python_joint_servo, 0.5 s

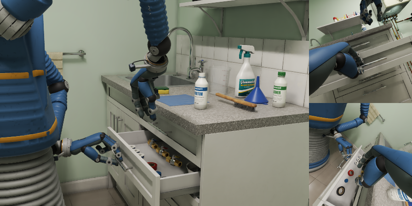R joints 136 28 10 121 37 -19 -146, 519 -211 302, 21 0 -98, -9 100 -1, 46, tips 26 39 198, 42 111 199, 11 110 199, -18 65 107. L joints 35 24 61 98 -63 92 -51, 442 -6 28, 71 -30 -64, -67 0 -74, 0, tips 28 -69 196, 42 -94 199, 11 -83 198, -19 -69 90. Torso joints 291. Camera 24 -1424 631, 39 90 -21, 92 -39 2
right.servo_j([2.380, 0.481, 0.170, 2.114, 0.639, -0.333, -2.556])
right.gripper.move(0.046)
right.move_thumb(0.026, 0.039, 0.198)
right.move_index(0.042, 0.111, 0.199)
right.move_middle(0.011, 0.110, 0.199)
right.move_ring(-0.018, 0.065, 0.107)
left.servo_j([0.606, 0.419, 1.062, 1.710, -1.107, 1.601, -0.883])
left.gripper.move(0.000)
left.move_thumb(0.028, -0.069, 0.196)
left.move_index(0.042, -0.094, 0.199)
left.move_middle(0.011, -0.083, 0.198)
left.move_ring(-0.019, -0.069, 0.090)
torso.move(0.291)

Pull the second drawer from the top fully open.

right.servo_j([2.380, 0.480, 0.170, 2.112, 0.639, -0.335, -2.555])
right.move_index(0.042, 0.111, 0.200)
right.move_middle(0.011, 0.111, 0.199)
left.servo_j([0.609, 0.423, 1.058, 1.722, -1.109, 1.601, -0.890])
left.gripper.move(0.020)
left.move_thumb(0.027, -0.050, 0.197)
left.move_index(0.042, -0.108, 0.200)
left.move_middle(0.011, -0.100, 0.198)
left.move_ring(-0.019, -0.066, 0.096)
